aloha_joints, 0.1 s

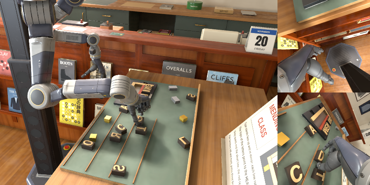R joints 71 27 -60 88 61 -84 -89, 459 -264 43, 26 -3 -97, 22 98 3, 32, tips 15 14 124, 15 79 125, 7 43 74, -10 40 66, -21 39 59. L joints 20 -42 -15 125 -1 -80 1, 164 126 -9, -52 -22 -82, -84 -4 54, 96, tips 15 12 123, 21 -106 124, 4 -106 125, -13 -107 122, -28 -104 102. Torso joints 671. Base. Camera 492 -1079 645, -4 86 -51, 100 6 3
[0.344, -0.736, -0.268, 2.183, -0.009, -1.398, 0.009, 1.00, 0.015, 0.012, 0.123, 0.021, -0.106, 0.124, 0.004, -0.106, 0.125, -0.013, -0.107, 0.122, -0.028, -0.104, 0.102, 1.236, 0.463, -1.049, 1.535, 1.065, -1.471, -1.560, 0.33, 0.015, 0.014, 0.124, 0.015, 0.079, 0.125, 0.007, 0.043, 0.074, -0.010, 0.040, 0.066, -0.021, 0.039, 0.059, 0.671, 0.000, 0.000, 0.000]

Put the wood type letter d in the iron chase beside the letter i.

[0.344, -0.736, -0.268, 2.183, -0.009, -1.397, 0.009, 1.00, 0.015, 0.012, 0.123, 0.021, -0.106, 0.124, 0.004, -0.106, 0.125, -0.013, -0.107, 0.122, -0.028, -0.104, 0.102, 1.233, 0.459, -1.050, 1.524, 1.061, -1.462, -1.569, 0.33, 0.015, 0.014, 0.124, 0.015, 0.079, 0.125, 0.007, 0.043, 0.074, -0.010, 0.040, 0.065, -0.021, 0.039, 0.059, 0.671, 0.000, 0.000, 0.000]
